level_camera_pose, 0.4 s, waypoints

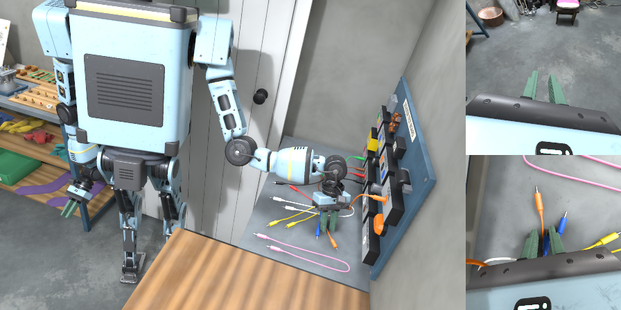R 403 780 739, 7 94 -33, -98 -1 -21, 22. L -606 1094 994, -33 55 -77, -84 20 50, 22. Base. Camera 1598, 6 58 82, 99 -11 0
R601695435507594467402499479022 L349774498467555423416520550022 B500500500

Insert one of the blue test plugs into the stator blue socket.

R599695440507594467402499479022
